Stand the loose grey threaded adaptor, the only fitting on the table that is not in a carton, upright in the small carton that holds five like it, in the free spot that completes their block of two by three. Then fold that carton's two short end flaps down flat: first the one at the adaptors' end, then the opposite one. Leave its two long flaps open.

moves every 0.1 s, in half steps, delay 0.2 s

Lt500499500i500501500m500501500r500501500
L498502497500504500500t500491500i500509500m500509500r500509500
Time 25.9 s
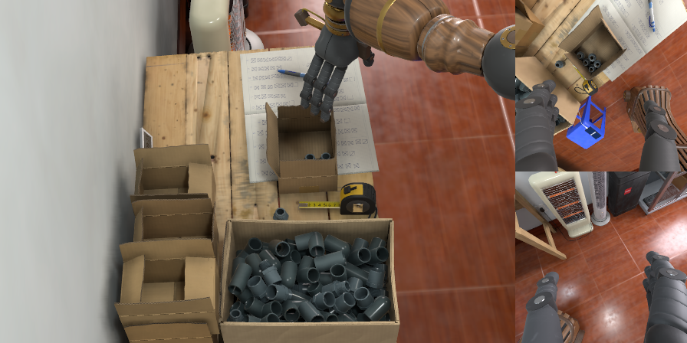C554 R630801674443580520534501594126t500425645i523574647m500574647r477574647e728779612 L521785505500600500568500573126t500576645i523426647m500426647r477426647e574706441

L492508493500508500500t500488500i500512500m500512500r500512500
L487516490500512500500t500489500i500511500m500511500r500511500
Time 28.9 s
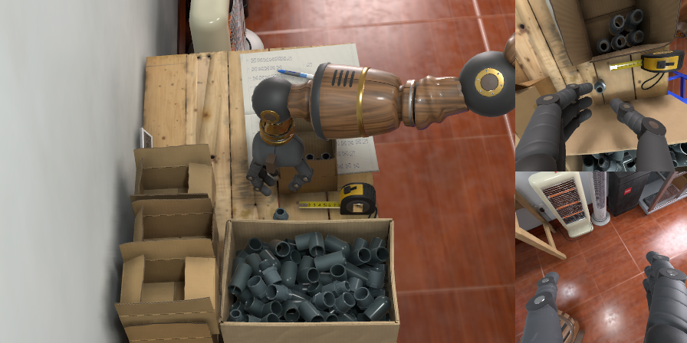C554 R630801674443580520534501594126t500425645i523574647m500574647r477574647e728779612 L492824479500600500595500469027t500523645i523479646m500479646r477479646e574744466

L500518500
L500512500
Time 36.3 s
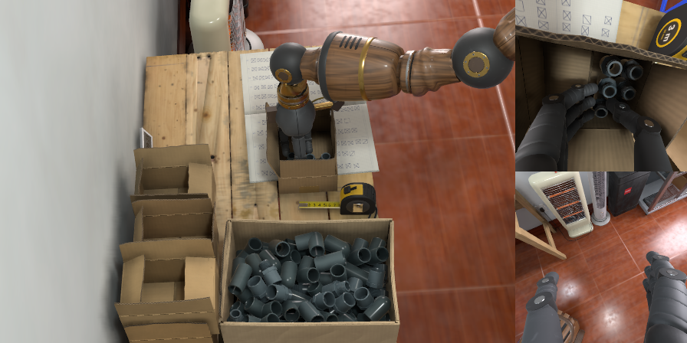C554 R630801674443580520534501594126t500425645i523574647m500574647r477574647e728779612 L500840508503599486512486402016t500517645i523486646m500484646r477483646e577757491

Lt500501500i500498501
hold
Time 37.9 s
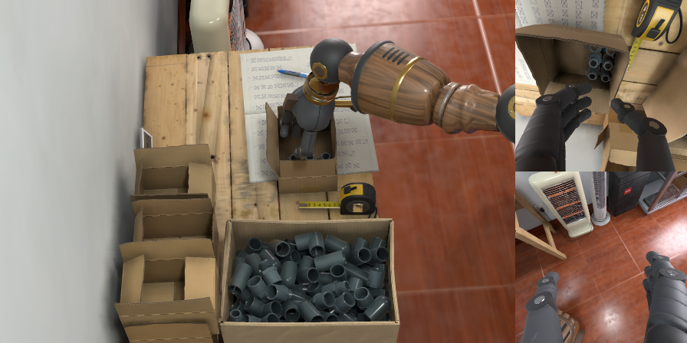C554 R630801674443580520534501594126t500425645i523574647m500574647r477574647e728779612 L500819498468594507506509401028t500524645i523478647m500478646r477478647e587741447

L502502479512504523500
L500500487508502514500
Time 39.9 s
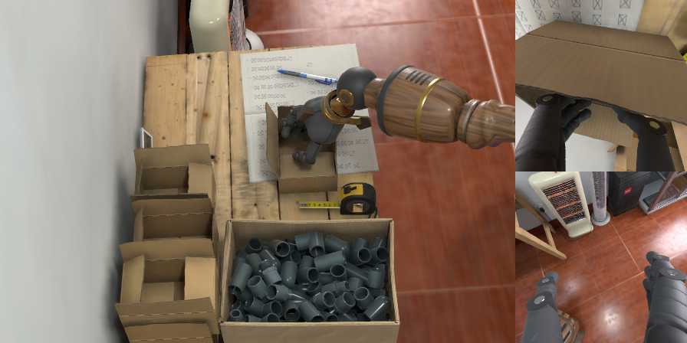C554 R630801674443580520534501594126t500425645i523574647m500574647r477574647e728779612 L500834510453587516501518402028t500524644i523478647m500478646r477478647e596757456

L500484503
L500462507t500500501
L501438512
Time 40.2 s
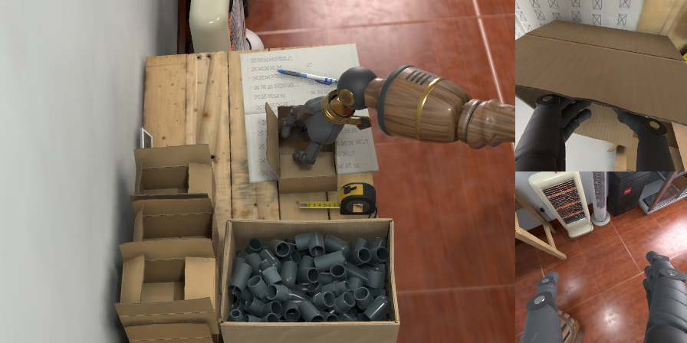C554 R630801674443580520534501594126t500425645i523574647m500574647r477574647e728779612 L500834510453587516501518402028t500524644i523478647m500478646r477478647e596757456

L502426519497502500500
L500436533486502498500
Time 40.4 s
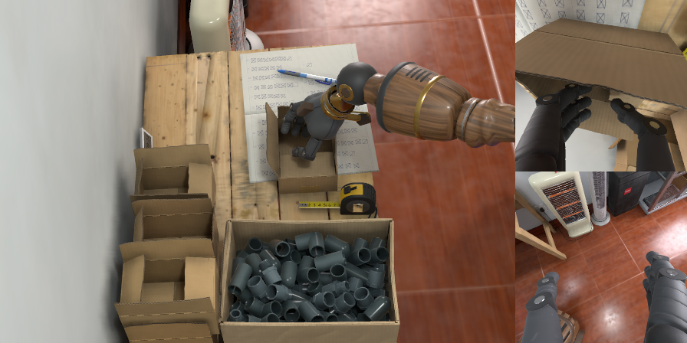C554 R630801674443580520534501594126t500425645i523574647m500574647r477574647e728779612 L500829511453587516501519402028t500524645i523478647m500478646r477478647e594753453

L498458547475500496500
L498478557468498497500
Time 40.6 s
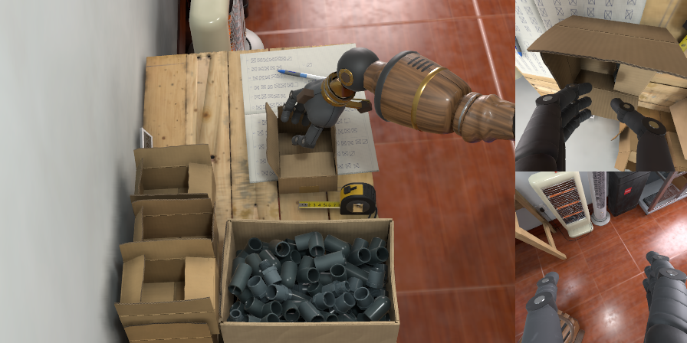C554 R630801674443580520534501594126t500425645i523574647m500574647r477574647e728779612 L500820513453587514500516401028t500524645i523478647m500478646r477478647e592752454

L499494558466498498500
L500506553468500497500
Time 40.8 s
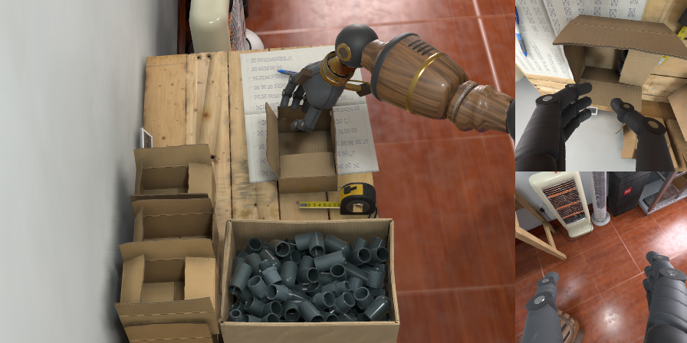C554 R630801674443580520534501594126t500425645i523574647m500574647r477574647e728779612 L500817519454589504501505400028t500524645i523478647m500478646r477478647e592759464

L501514544470500497500
L502524529482500499500
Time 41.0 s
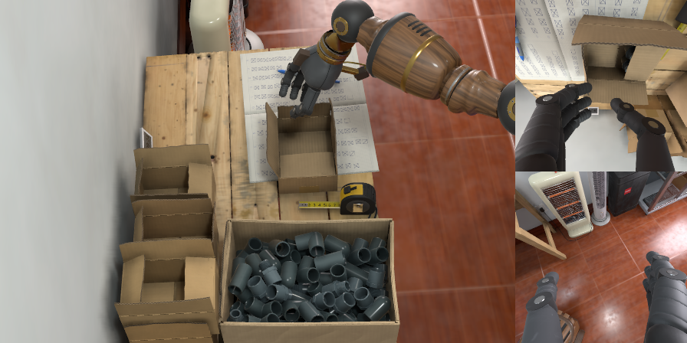C554 R630801674443580520534501594126t500425645i523574647m500574647r477574647e728779612 L500817525455589493501492400028t500524645i523478647m500478646r477478647e592766478

L500532510
L500526490
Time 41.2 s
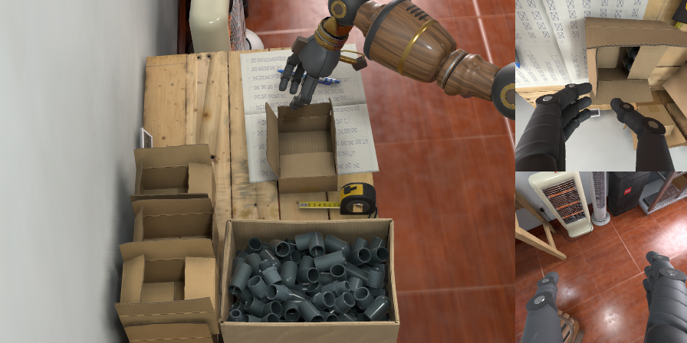C554 R630801674443580520534501594126t500425645i523574647m500574647r477574647e728779612 L500819530456589484501483402028t500524645i523478647m500478646r477478647e593769487

L500516477500500500500
L501516462
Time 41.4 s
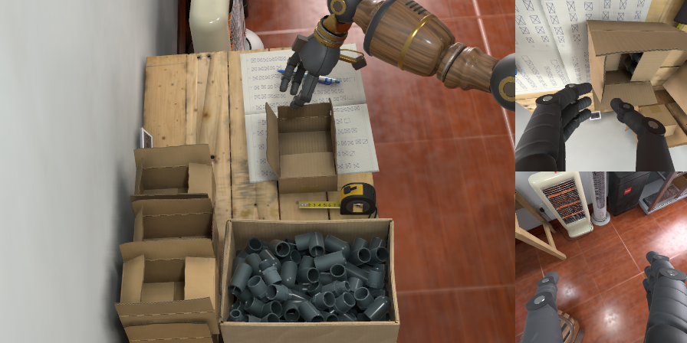C554 R630801675443580520534501594126t500425645i523574647m500574647r477574647e728779612 L500822530456588483501481402028t500523645i523478647m500478646r477478647e594769487

L501518452
L502524456
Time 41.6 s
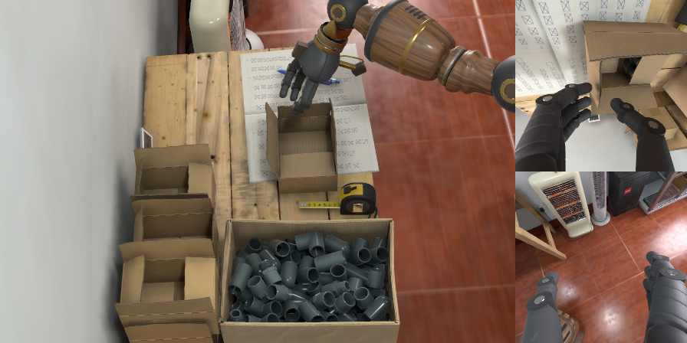C554 R630801674443580520534501594126t500425645i523574647m500574647r477574647e728779612 L500824527457588482501481402028t500523645i523478647m500478646r477478647e594769484

L501528464
L500528477i500501500
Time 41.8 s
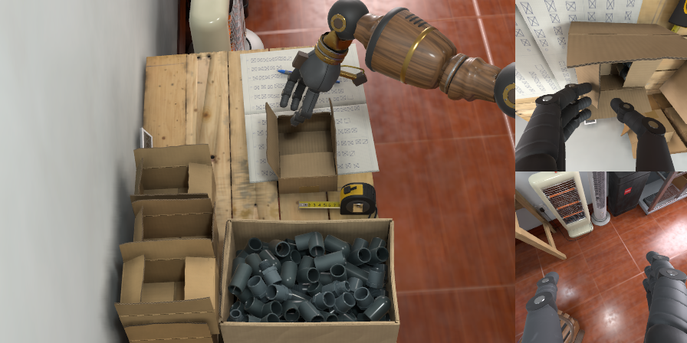C554 R630801674443580520534501594126t500425645i523574647m500574647r477574647e728779612 L500826521457588482501481402028t500524645i523477647m500478646r477478647e595768480

L500524487
hold
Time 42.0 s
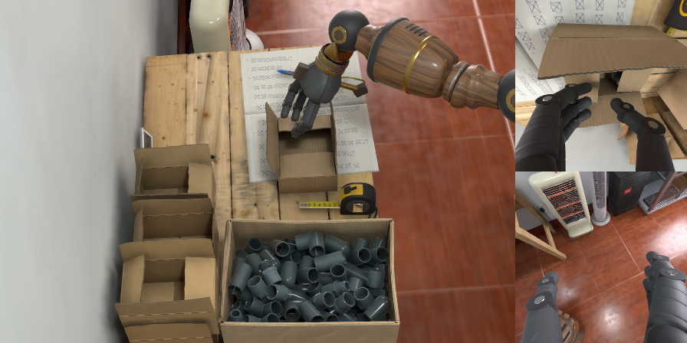C554 R630801674443580520534501594126t500425645i523574647m500574647r477574647e728779612 L500830517457588482501481402028t500524645i523477647m500478646r477478647e595768478

L500504500
L500502500i500499500
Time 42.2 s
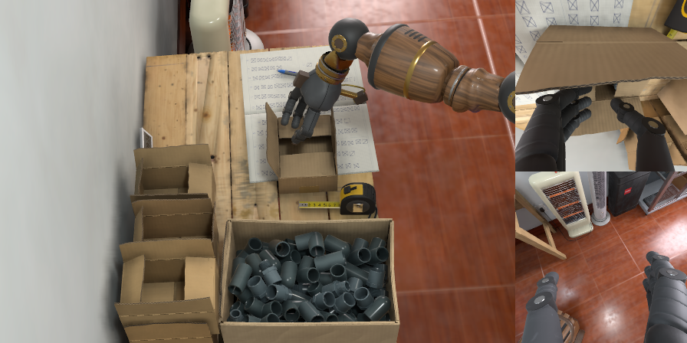C554 R630801674443580520534501594126t500425645i523574647m500574647r477574647e728779612 L500832517457588483501481402028t500524645i523479646m500478646r477478647e595768478

hold
L502498499t500504499i500495500m500496500r500496500
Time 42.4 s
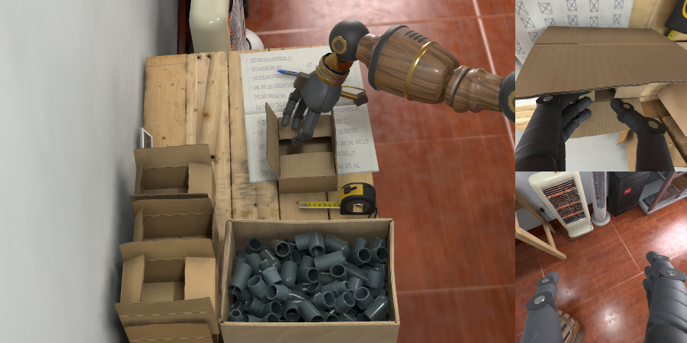C554 R630801674443580520534501594126t500425645i523574647m500574647r477574647e728779612 L500832517457588483501481402028t500524645i523479646m500478646r477478647e595768479

L504482499t500512499i500484500m500488500r500488500
L506458501t500518500i500475500m500482500r500482500
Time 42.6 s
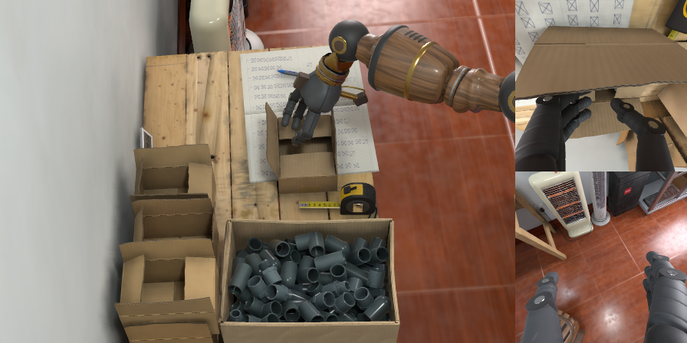C554 R630801674443580520534501594126t500425645i523574647m500574647r477574647e728779612 L500832517457588483501481402029t500524645i523478646m500477646r477478647e595768478

L514434499502500503500i500484500
L529420498505500506500i500493500
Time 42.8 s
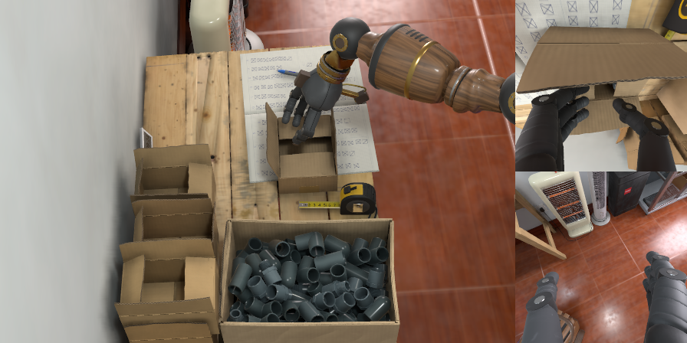C554 R630801674443580520534501594126t500425645i523574647m500574647r477574647e728779612 L501828517456588483501481402046t500532645i523466647m500468647r477469647e595767476

L548418497510500513500
L566422498516502518500i500501500
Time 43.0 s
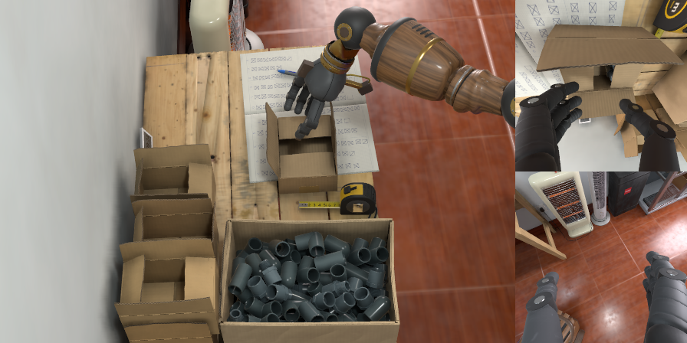C554 R630801674443580520534501594126t500425645i523574647m500574647r477574647e728779612 L505816517453587485502484401063t500540645i523458646m500460646r477461647e595764470

L572432499519502518500
L567444500518502517500
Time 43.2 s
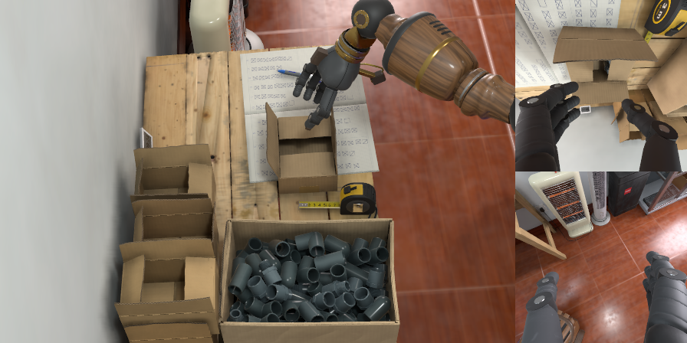C554 R630801674443580520534501594126t500425645i523574647m500574647r477574647e728779612 L511810516448585489502489401064t500541645i523459646m500460646r477460647e597759458

L551460502514502515500
L533474500510502510500
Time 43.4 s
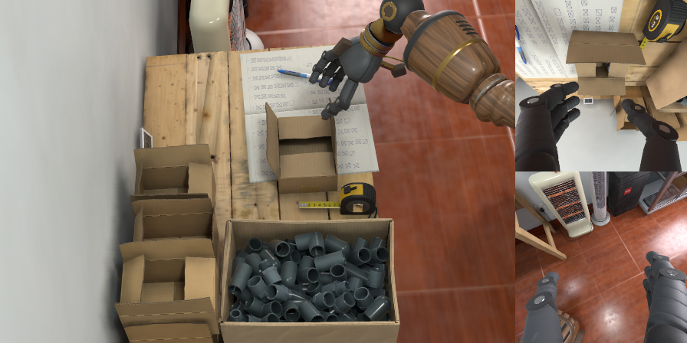C554 R630801674443580520534501594126t500425645i523574647m500574647r477574647e728779612 L518803516442581496502496400064t500541645i523459646m500460646r477460647e598751447

L516488501
L504496499
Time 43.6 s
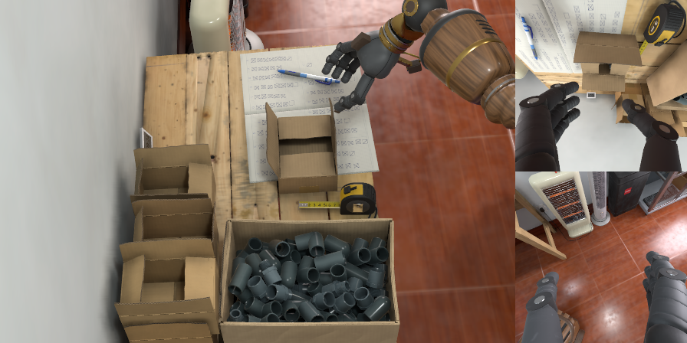C554 R630801674443580520534501594126t500425645i523574647m500574647r477574647e728779612 L522800517439579499501500400064t500542645i523459646m500460646r477460647e598745442

hold
L500500500
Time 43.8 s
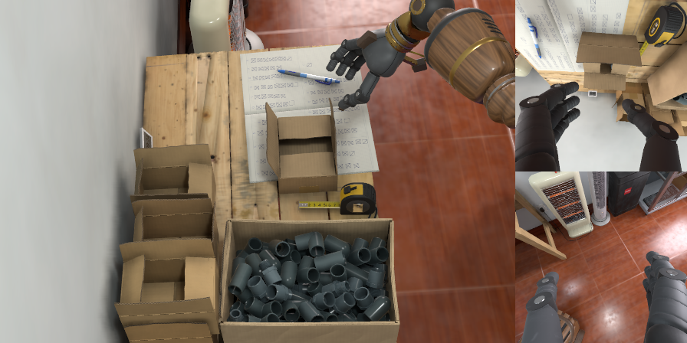C554 R630801674443580520534501594126t500425645i523574647m500574647r477574647e728779612 L523800517438579500501500400064t500542645i523459646m500460646r477460647e598744441

hold
hold
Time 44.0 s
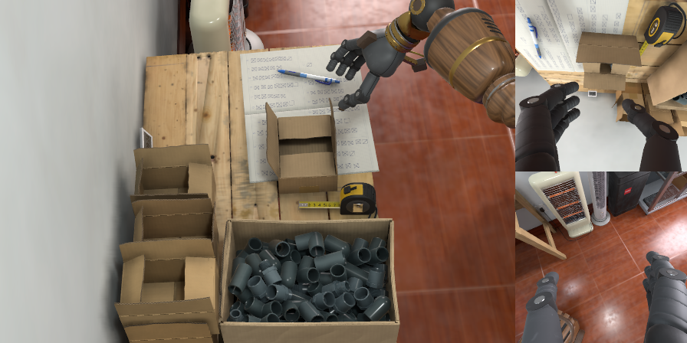C554 R630801674443580520534501594126t500425645i523574647m500574647r477574647e728779612 L523800517439579500501500400064t500542645i523459646m500460646r477460647e598744441

hold
hold
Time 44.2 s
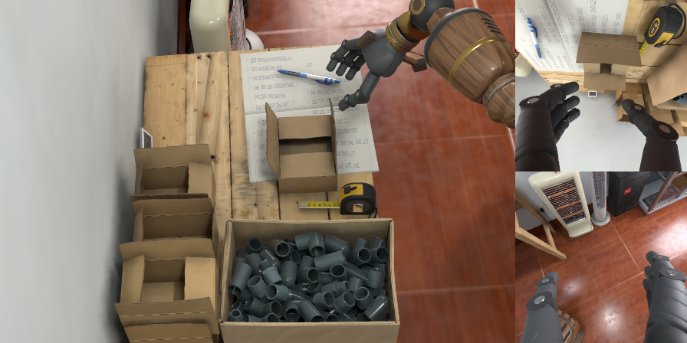C554 R630801674443580520534501594126t500425645i523574647m500574647r477574647e728779612 L523800517439579500501500400064t500542645i523459646m500460646r477460647e598744441

hold
hold
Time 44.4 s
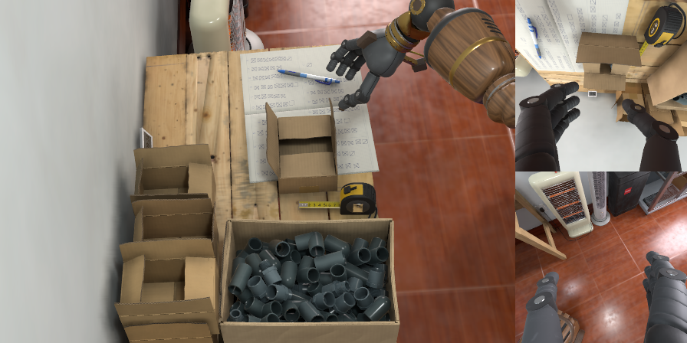C554 R630801674443580520534501594126t500425645i523574647m500574647r477574647e728779612 L523800517439579499501500400064t500542645i523459646m500460646r477460647e598744441

hold
hold
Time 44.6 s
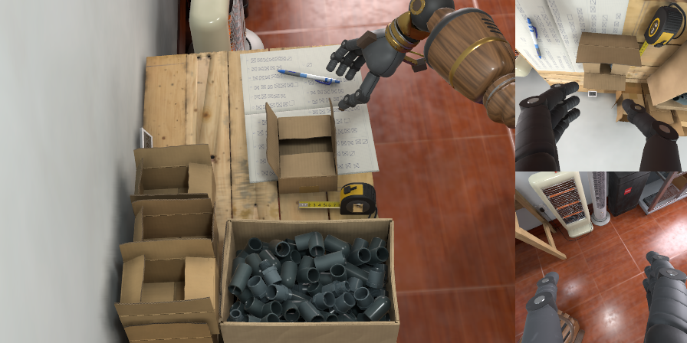C554 R630801674443580520534501594126t500425645i523574647m500574647r477574647e728779612 L523800517439579499501500400064t500542645i523459646m500460646r477460647e598744441

hold
hold
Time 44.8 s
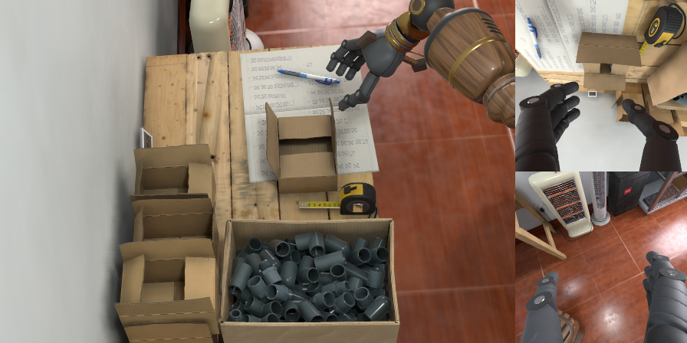C554 R630801674443580520534501594126t500425645i523574647m500574647r477574647e728779612 L523800517439579499501500400064t500542645i523459646m500460646r477460647e598744441

done
